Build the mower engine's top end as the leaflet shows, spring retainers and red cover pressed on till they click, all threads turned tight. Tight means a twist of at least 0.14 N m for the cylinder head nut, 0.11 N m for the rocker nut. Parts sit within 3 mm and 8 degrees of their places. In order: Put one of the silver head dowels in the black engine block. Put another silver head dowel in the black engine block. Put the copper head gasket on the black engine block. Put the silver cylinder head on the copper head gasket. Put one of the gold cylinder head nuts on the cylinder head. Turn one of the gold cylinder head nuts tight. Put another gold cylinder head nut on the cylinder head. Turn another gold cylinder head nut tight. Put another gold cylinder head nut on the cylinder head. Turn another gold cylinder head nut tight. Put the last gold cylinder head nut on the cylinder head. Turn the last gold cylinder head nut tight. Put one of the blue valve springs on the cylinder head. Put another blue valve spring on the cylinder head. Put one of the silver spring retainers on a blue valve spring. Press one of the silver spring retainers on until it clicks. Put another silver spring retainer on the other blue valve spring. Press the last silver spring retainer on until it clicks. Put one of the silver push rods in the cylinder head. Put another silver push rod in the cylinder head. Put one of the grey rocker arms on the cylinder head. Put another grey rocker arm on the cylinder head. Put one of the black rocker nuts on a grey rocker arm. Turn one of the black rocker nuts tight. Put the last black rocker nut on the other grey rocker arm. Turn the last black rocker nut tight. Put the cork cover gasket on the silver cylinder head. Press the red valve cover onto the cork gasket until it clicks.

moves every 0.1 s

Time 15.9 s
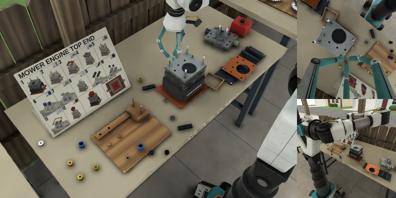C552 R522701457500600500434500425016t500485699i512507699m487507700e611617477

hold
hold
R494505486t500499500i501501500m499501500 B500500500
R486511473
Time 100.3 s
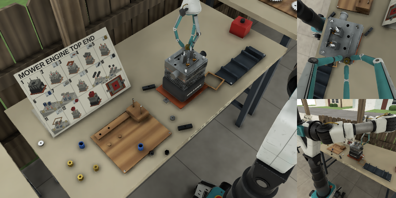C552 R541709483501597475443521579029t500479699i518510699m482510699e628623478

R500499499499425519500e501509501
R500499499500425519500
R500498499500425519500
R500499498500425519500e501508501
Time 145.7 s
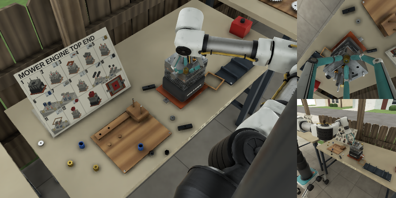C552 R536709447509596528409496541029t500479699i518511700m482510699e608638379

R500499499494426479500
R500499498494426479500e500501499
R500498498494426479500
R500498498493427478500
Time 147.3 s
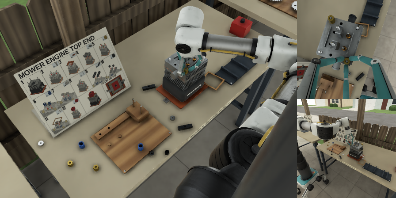C552 R536711447507597524552517416018t500487699i513507699m484508700e607637380

R501499499500500500500t500510496i487492495m516492494
Rt500508497i490494496m514493495
R501498499500504501500t500509497i487493495m516492494
R501498499502523506500t500510497i486492495m518491494
R501498499504545511500t500511496i485492494m519491493e500503499
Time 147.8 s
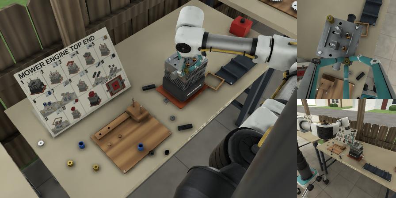C552 R536711447507597523547517413017t500487699i513507699m485508700e607637380

R501499499505563515500m518490493
R501499499506572517500i484494494m516488493
R500499499506575518500i485494495m513485494
R500498499506576518500i486495495m510480493
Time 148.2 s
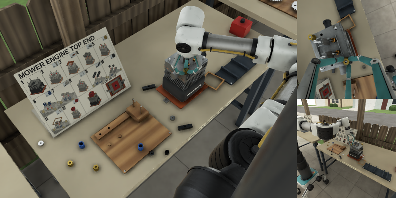C552 R536711447507597523478524406017t500486699i511506698m490515699e607637379

R500498499507577518500i488495496m507476494
R500499499506577518500t500510497i489495497m511495496
R500499499507577519500t500511497i489492496m516501496
R499499499506576519500i488489496m519503495
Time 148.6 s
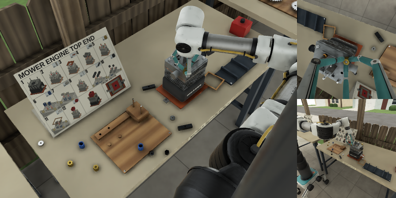C552 R536711447508597523413518455014t500487699i512507698m488507699e607637380

R499499498506576519500t500509497i489491496m516500495
R499500498506576519500t500511496i486492495m515497494
R499500498506576518500i484494495m512494495
R499500498506576518500
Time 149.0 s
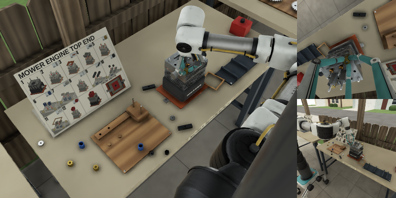C552 R536711448507597523406499534015t500488698i515504699m493512698e607636379

R499500498506576519500t500510497i483495495
R498499498506577519500
R498499498507577519500i482495494m510492495
R498499499506573518500
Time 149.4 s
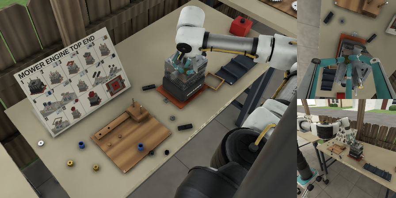C552 R536711447508597523462481591015t500488698i514504699m494513698e607636380

R498499499505554513500i481496493m510491495
hold
hold
hold
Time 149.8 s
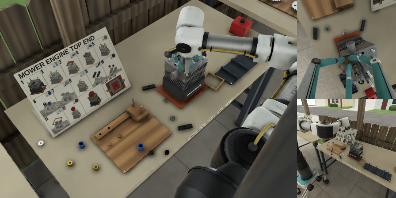C552 R536711447508597523509476597014t500488698i514505699m494513698e607636380

R499499500501501501500
Rt500509497i481496493m510490495
hold
R499499500501501501500t501511497i478494492m513488494
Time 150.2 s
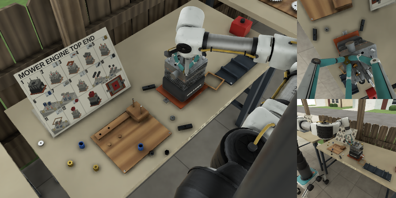C552 R536711447507597523511476597014t500488698i513505699m493513698e607636380

R499499500501508502500t501518494i471491488m521485490
R499499500502516504500t501519493i470490487m522484489
R499499500502523505500t501519493
R499498500503526506500t501518493i470491487m521483489
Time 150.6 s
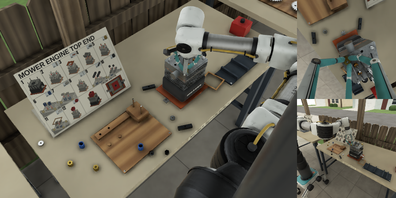C552 R536711447508597523524476594014t500489698i513505699m494513698e607635380

R499498500503528507500
R500498500503528507500
R500498501503528507500
R500498501503528507500t501517494i469492487m520481489
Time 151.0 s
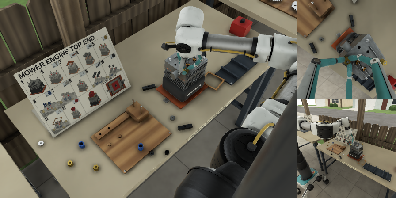C552 R536711447508597523552477582014t500489697i514504699m495514698e607635380

R500498501503528507500
R500498501503529507500
R500498501503529507500t501517494i468494487m518480490
R500498501504529507500
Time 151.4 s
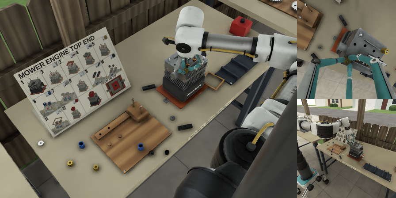C552 R536711447507597522576480562014t500489697i514504699m496514697e607635380

R500498501504528507500t501517494m516480490
R500498501504527507500t501517494i467495486m516479490
R501497501503520505500t501517494i467496486
R501497501t502517494i466497486m514478490
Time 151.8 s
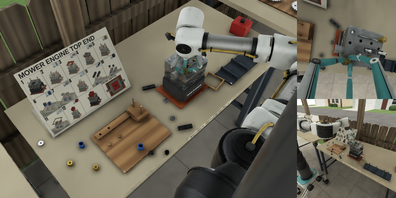C552 R536711447507597523591484538014t500489697i514503699m497514697e607635380

Rt502517494m514477491
Rt502517494m513477491
Rt502517494i465498486m513476491
Rt502517494
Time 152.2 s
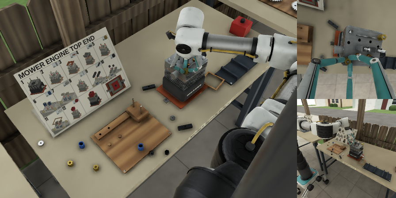C552 R536711447507597523593485534014t500489697i514503699m497514697e607635379

Rt501513496i477492490m510482494
Rt500504499i491500497m503494498
Rt500499500i500501500m499500500
Ri501502500m499501500
Rt500499499i501502500m498501500
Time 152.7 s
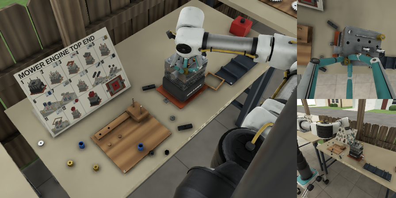C552 R536711447507597524593485533018t500486698i516504699m495515697e607635379

R500498499500500500500t500500499i502502500m498501500
Rt500498499i503502500m497502500
hold
hold
hold
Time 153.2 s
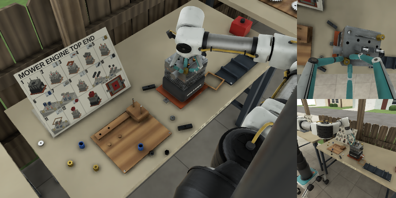C552 R536711448507597523593485533024t500483697i519506699m492517697e607635380

R500498498t500499501i500502500m495497501
R500495498503500499500t500497502i500503500m492495502
R500493497505500499500i500504500m492495502
R500493497t500498501m495497501
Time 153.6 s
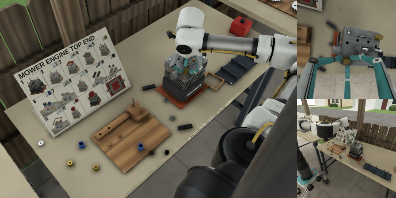C552 R536710448508596526593483533027t500480699i518509699m485512699e608635379

R499494497503500499500m497498500
Rt500499500m498499500
hold
R500498499
hold
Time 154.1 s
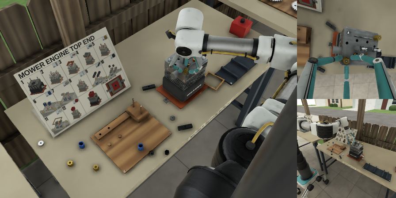C552 R536709447509596528593482533029t500479699i519510699m482511699e608635379

R500499499500498499500
R500499499499485496500
R500500498497471492500e500502499
R501502498496459488500
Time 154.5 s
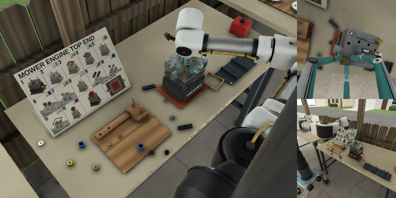C552 R536710447508596528585479548029t500479699i519510699m482510699e608635379

R501505498496456487500t500502500i498499500m502499500
R501504499495466491500t500507500i493496500m507496500
R500502500494480496500t500511500i490495500m509494500
Rt500504499i494497498m506496498
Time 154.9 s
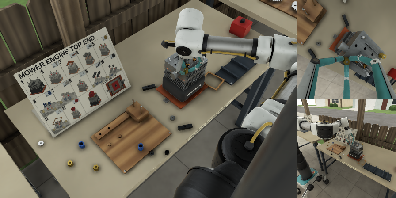C552 R536711447508596525561475575017t500484700i512507700m487508700e608635379

Rt500511496i487493494m514492494
Rt500519492i478487489m523486488
Rt500521492i477486489m525486488
Rt500521492
R501498499500500500500
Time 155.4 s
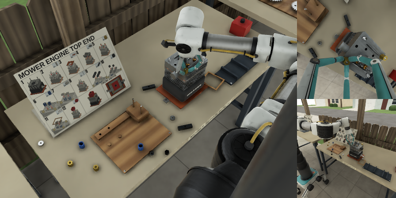C552 R536711447507597524560477576015t500485699i511507698m488507699e607635380

hold
Rm524485488
hold
Rm524485489
R501498499501502500500
